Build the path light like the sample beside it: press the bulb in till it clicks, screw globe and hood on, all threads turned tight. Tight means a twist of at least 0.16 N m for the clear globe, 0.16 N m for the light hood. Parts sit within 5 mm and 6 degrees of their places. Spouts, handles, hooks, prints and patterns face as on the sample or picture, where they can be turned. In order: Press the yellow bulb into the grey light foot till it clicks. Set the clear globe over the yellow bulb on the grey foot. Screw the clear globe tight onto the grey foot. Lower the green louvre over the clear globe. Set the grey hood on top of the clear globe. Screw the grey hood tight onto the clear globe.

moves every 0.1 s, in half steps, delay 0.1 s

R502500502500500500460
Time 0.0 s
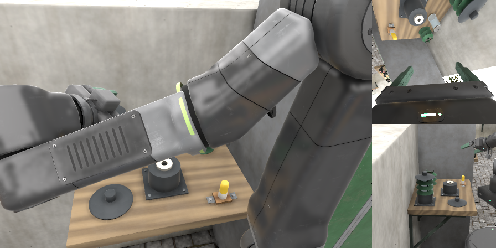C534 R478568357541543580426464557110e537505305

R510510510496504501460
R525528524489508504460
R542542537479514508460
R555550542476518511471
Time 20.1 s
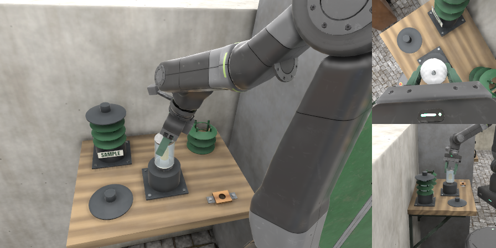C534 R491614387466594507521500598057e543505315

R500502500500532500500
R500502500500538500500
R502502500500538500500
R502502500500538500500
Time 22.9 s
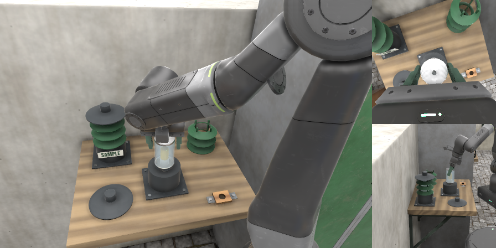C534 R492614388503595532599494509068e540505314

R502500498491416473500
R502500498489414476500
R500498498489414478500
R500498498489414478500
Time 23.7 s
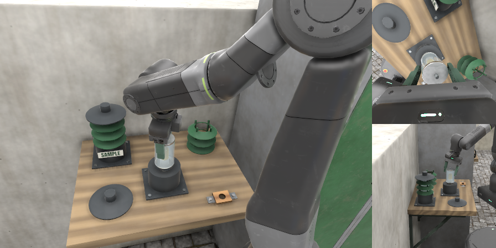C534 R492614388502598520510480597068e538505316

R502500498491412485500
R500500498491412487500
R500500498491412487500
R502498500492410489500
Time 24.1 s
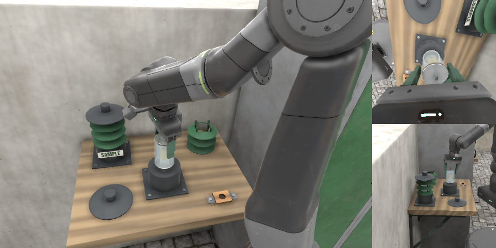C534 R492615388501599514445489583068e538506317

R500498500492410491500
R502500498492412491500
R500500498491412494500
R500498498491410496500
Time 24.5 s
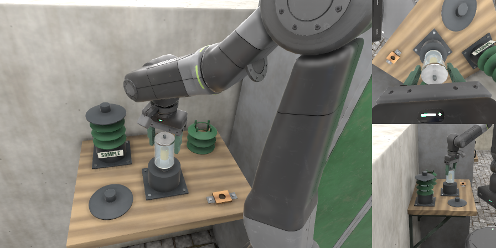C534 R492615387501600508404498529068e537506319

R502500498493410495500
R502500498493410497500
R500498498492416500500
R500498500496448501500
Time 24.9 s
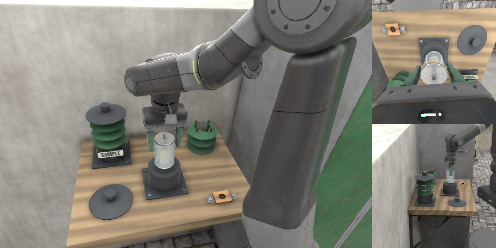C534 R492615387500600501408500462068e535506321

hold
R502500498500498500500
hold
R500498500500500500486
R500498500
hold
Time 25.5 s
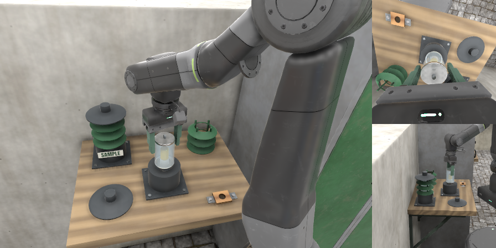C534 R492614387500600500414500448068e535506321

hold
hold
hold
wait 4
R502500498500508500500
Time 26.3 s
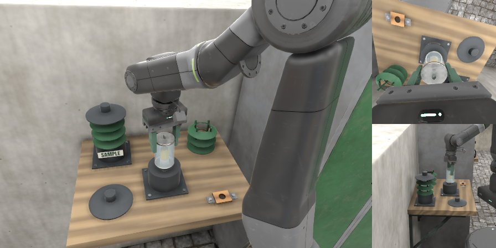C534 R492614387500600500414500448057e535506321

R502500498500546500496
R502500498500586500500
R502500498500604500500
R502500498500608500500
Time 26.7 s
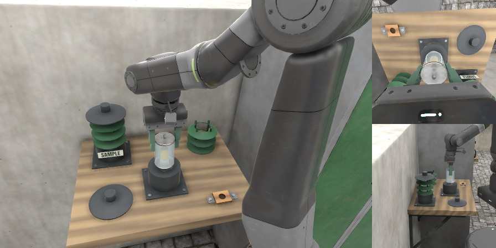C534 R492614387500600500402500480057e535506321

R500500498500608500500
R500500498498608500500
R500500498498608500500
R502500498500608500500
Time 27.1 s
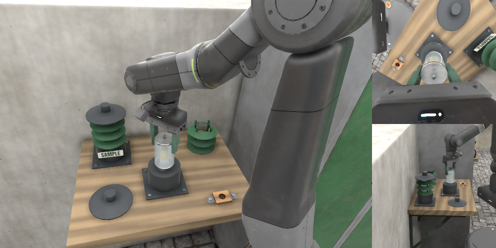C534 R492615387500600500419500559057e535506321

R502500498500608500500
R500500498500608500500
R500500498500608500500
R500500498500606502500
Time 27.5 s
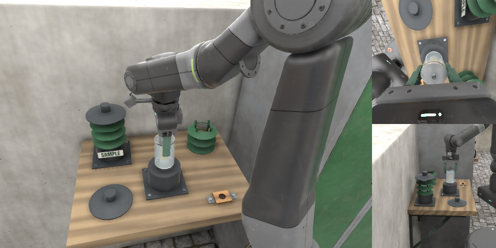C534 R492615387500600500489500599057e535506322

R500500498500606502500
R500500498500608500500
R500500498500608500500
R500500498500608500500
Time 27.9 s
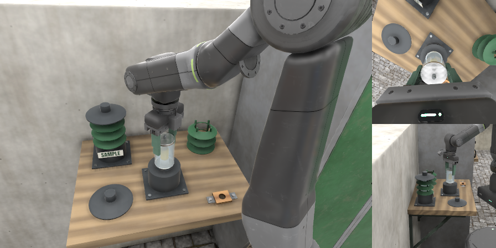C534 R492615387500600500565500576057e535506322

R500500498500608500500
R500500498500608502500
R500500498500608502500
R500500498500608500500
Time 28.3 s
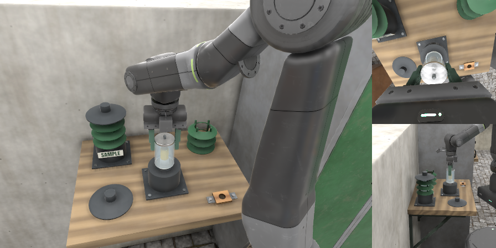C534 R492615387500600500600500503057e535507322

R500500498500608500500
R500500498500608502500
R500500498500608500500
R500500498500608500500
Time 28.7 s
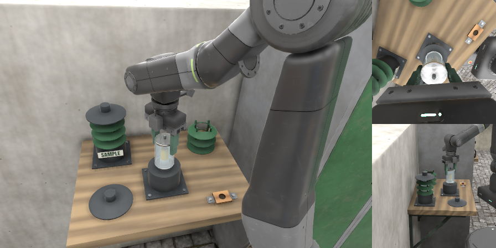C534 R492615387500600500570500428057e535507322

R500500498500608500500
R500500498500608500500
R500500498500608500500
R500500498500600500510
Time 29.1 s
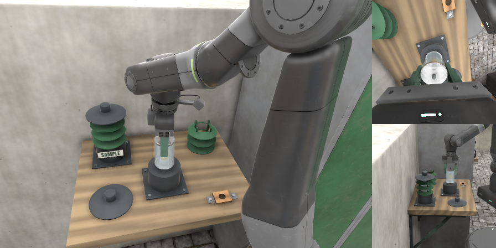C534 R492615387500600500494500400057e535507322

R500500498500562500500
hold
hold
hold
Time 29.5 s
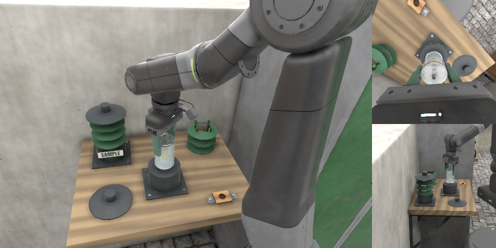C534 R492615387500600500448500414061e535507322

hold
R502498500500492500500
R502498500500454500500
R502500500500414500500
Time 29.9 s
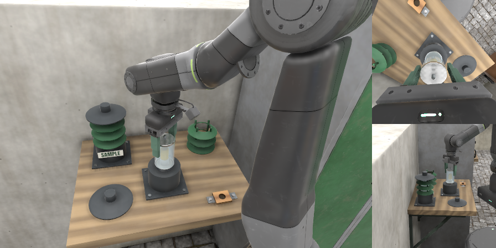C534 R492615387500600500451500413067e535507322

R500500500500396500500
R500500500500392500500
R502498500500392502500
R502498498500392502500
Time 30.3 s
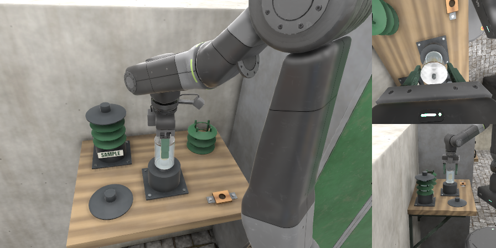C534 R492615387500600500522500402067e534507322

R502500498500392500500
R500500500502392500500
R500500500500394500500
R502498498500394500500
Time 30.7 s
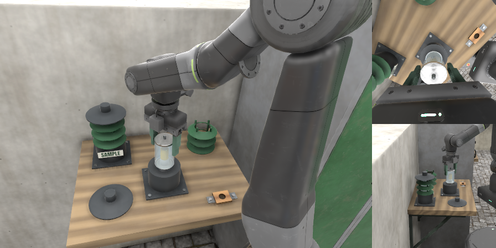C534 R492615387500600500587501450067e535506322

R500498500500392500500
R500500500500392500500
R500500500500392500500
R502498500502392500500
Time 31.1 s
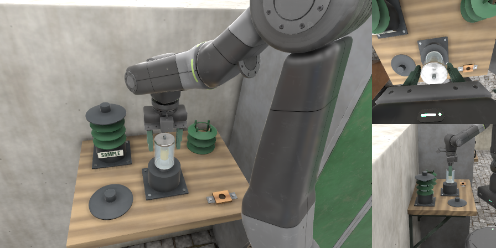C534 R492615387500600500595500530067e535507322

R502498498502392500500
R502500498500392500500
R500500500500394500500
R500500500500394500500
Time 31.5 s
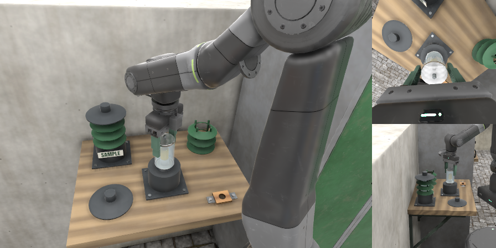C534 R492615387500600500542500591067e535506322

R500500498500392500500
R502498500502392500500
R502498500502392500500
R502500498500392500500
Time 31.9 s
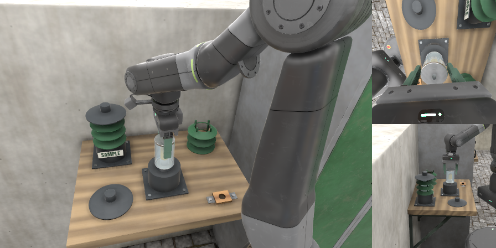C534 R492615387500600500462500593067e535506322

R500500498500392500500
R500498500500394500500
R500498500500394500500
R502500500500392500500
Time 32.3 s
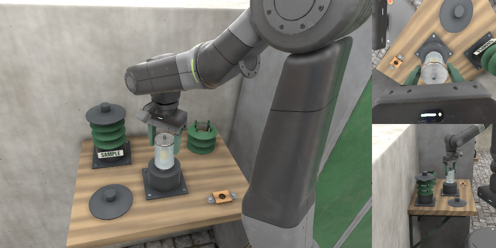C534 R492615387500600500406500535067e535507322

R502500500502392500500
R500500500502400500500
R500498498500438500500
hold
